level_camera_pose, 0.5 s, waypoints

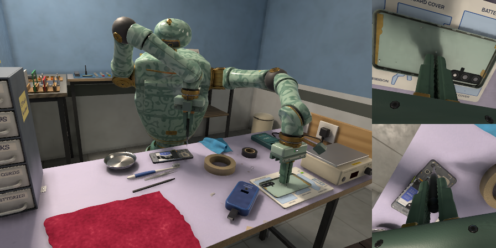R 24 314 830, -1 100 -2, 97 0 -25, 11. L 337 396 619, 2 100 -8, -88 -1 -47, 3. Base. Camera 419, 2 34 94, 100 -5 0
R506579458499600498597500475011 L584599405502600492412499453003 B500500500

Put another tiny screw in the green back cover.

R506580458499600499522499402000 L584599405502600493412499453006
